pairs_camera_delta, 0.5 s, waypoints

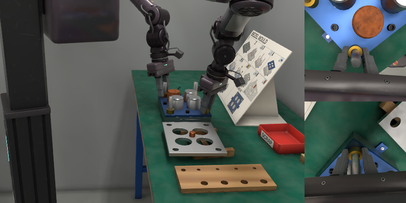R 184 25 1165, -19 86 46, -63 25 -73, 26. L 44 -35 1304, 12 96 23, -63 26 -73, 26. Base. Camera 488, 4 -93 -36

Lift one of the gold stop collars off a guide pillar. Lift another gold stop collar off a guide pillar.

R: position x=+15 y=-80 z=-34 rotation rx=+0.0 ry=+0.0 rz=-0.1 grip=-2 | L: position x=-3 y=-85 z=-22 grip=-3 | base forward=+0 left=+0 turn_left=+0.0
